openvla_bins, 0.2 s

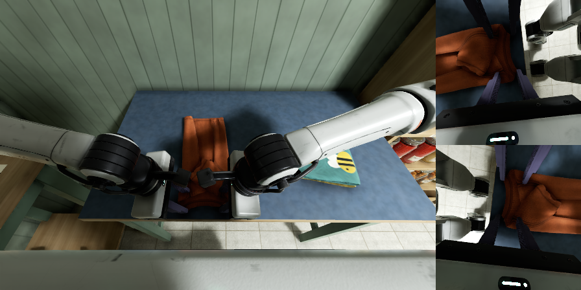R 17 149 460, -22 50 84, 0 -86 51, 42. L -95 150 461, 23 50 84, 0 86 -51, 43. Base. Head 0 54. Camera 479, 0 -58 -81

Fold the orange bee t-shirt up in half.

128 127 129 128 128 128 69 128 126 130 129 128 128 66 128 128 128 128 128
